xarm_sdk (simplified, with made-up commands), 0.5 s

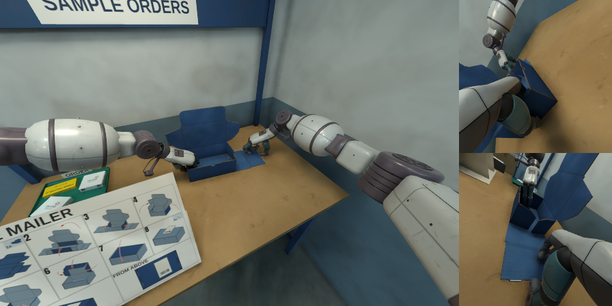R 890 -107 1, 0 7 -100, 5 100 7, 28, tips 22 24 134, 25 91 135, 8 54 93. L 737 236 25, 33 11 -94, -30 95 0, 3, tips 21 -49 152, 29 -73 152, 6 -72 153. Base. Head 3 40. Camera 223 4 568, 77 4 -64, 5 -100 0
right.set_servo_cartesian([889.7, -107.2, 1.1, 176.1, -0.2, 176.9])
right.set_gripper_position(203)
right.move_thumb(22.1, 23.8, 133.6)
right.move_index(24.8, 91.0, 135.0)
right.move_middle(8.4, 54.1, 92.5)
left.set_servo_cartesian([736.6, 235.6, 24.6, -180.0, 20.5, -162.5])
left.set_gripper_position(21)
left.move_thumb(20.7, -48.9, 152.2)
left.move_index(28.8, -72.7, 152.4)
left.move_middle(5.7, -72.0, 153.1)
base.move(0.0, 0.0, 0.0)
head.move(2.9, 40.0)

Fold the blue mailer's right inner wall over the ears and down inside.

right.set_servo_cartesian([889.2, -100.0, 11.4, 171.5, -0.5, 176.6])
right.set_gripper_position(187)
right.move_thumb(25.5, 25.9, 133.0)
right.move_index(24.8, 91.5, 135.5)
right.move_middle(8.4, 54.1, 92.6)
left.set_servo_cartesian([737.5, 233.9, 17.7, -180.1, 20.2, -162.8])
left.set_gripper_position(0)
left.move_thumb(25.6, -76.9, 139.2)
left.move_index(28.8, -59.6, 147.4)
left.move_middle(6.5, -64.4, 149.9)
